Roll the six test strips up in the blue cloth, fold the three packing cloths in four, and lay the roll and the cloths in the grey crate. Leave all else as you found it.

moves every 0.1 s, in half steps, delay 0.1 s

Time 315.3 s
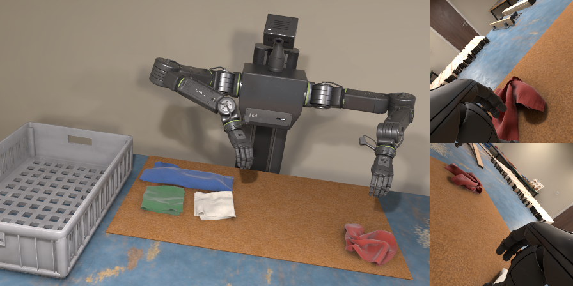C524 R541666589508599485550483415040t513513604i518566605m503566605r489566603l477568592e460611650 L647667567497600492528509596040t513487604i518434606m503434605r489434602l477433592e691621659

L483508486501496498500t501490499i500505499m500503499
L474516472504490498500t500497500i500502500m500501500
L465522463506488499500t500501500m500501500
L461526458506486499500
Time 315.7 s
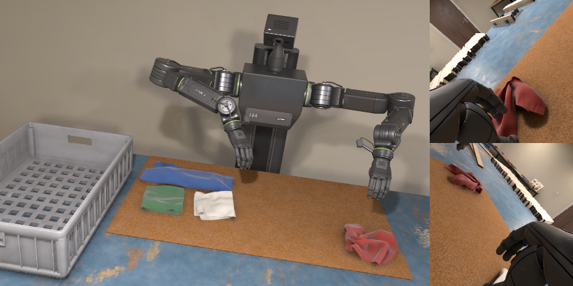C524 R541667589508599485550483415040t513513604i518566605m503566605r489566603l477568592e460611650 L645669564498600493525507597033t513482604i518437605m503436605r489436602l476434592e689620656

L460528457506486499500
L460526457504484498500
L461528458506484499500
L464532460504486498500
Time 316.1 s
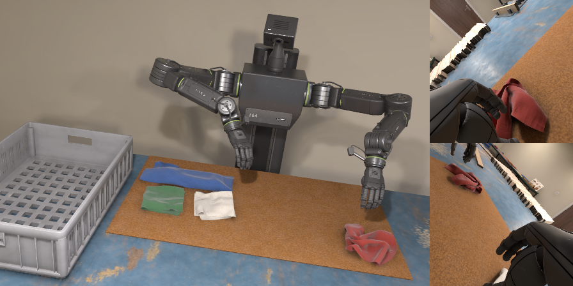C524 R541667589508599485550483415040t513513604i518566605m503566605r489566603l477568592e460611650 L638674556499600497516503599036t513485604i518437606m503436605r489436602l476434592e682619645

L467540464504488498500
L475548473503490500500
L483554483
L491560491500496500500
